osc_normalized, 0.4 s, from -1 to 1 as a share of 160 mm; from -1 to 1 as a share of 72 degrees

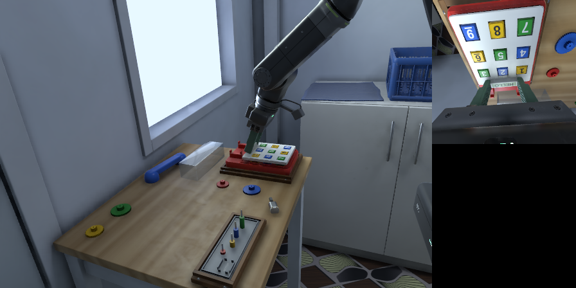R 585 -156 66, 35 -3 -93, 9 100 0, 53. Camera 372 647 430, 35 -85 -39, -94 -34 -8

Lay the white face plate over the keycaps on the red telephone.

[0.005, -0.004, -0.036, 0.000, 0.000, 0.000, 0.22]
